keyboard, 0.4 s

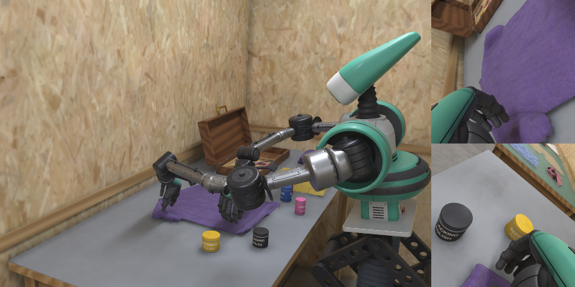R 88 636 1382, 1 100 0, -49 0 -87, 22, tips 16 30 123, 21 66 125, 4 69 125, -12 68 122, -27 70 109. L -155 635 1473, -27 96 9, -33 0 -94, 37, tips 15 -21 124, 21 -73 126, 4 -73 125, -12 -74 121, -28 -75 109. Base. Camera 690, 1 26 96, 100 -2 0

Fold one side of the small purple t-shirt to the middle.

R> a1 f27 s5 z4 thumb -1 -4 1 index 0 1 1 middle 0 -1 0 L> a6 f28 w2 e2 l1
